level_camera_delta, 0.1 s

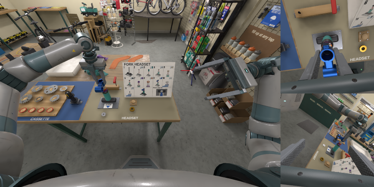R 273 284 299, -96 27 -9, -19 -40 89, 128. L -269 444 473, 0 100 0, 100 0 1, 38. Base. Head 0 50. Camera 674, 0 77 64, 100 0 0

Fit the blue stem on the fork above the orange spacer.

R500500500 L499507500500500500490 B500500500
